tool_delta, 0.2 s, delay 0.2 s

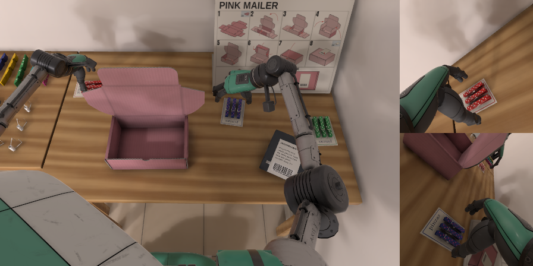R 107 721 530, 2 98 21, -99 -2 15, 88, tips 15 -5 125, 23 98 125, 6 98 125, -10 40 66, -22 39 60. L -389 725 616, 0 100 1, 3 1 -100, 88, tips 15 5 124, 24 -99 125, 6 -98 125, -10 -40 66, -21 -39 60. Base. Camera 781, 0 87 49, 100 0 0

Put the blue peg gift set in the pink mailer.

R506493543500500503487t500506500i500492500m500492500r500500500l500500500 L500499536500500500485t500491500i500510500m500508500r500500500l500500500 B500500500
